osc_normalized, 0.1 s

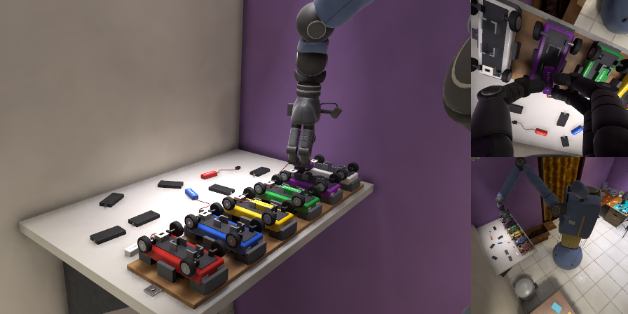R 143 -893 896, 0 0 -100, 40 91 0, 10, tips 0 -19 159, 15 14 160, -15 13 161. Base. Camera 356 109 1231, -4 -95 -31, -100 3 3

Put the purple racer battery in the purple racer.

[-0.043, 0.018, -0.035, 0.002, -0.002, -0.094, 1.00, 0.000, 0.000, 0.000, 0.000, 0.000, 0.000, 0.000, 0.000, 0.000, 0.000, 0.000, 0.000]
